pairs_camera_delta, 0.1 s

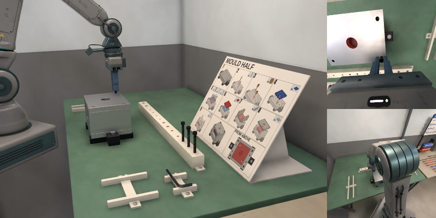R -187 -84 1211, 3 96 28, -32 -25 91, 12. Base. Camera 1263, -3 -96 -29

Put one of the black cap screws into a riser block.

position x=+0 y=+8 z=+2 rotation rx=+0.1 ry=+0.1 rz=-0.1 grip=-11 | base forward=+0 left=+0 turn_left=+0.0
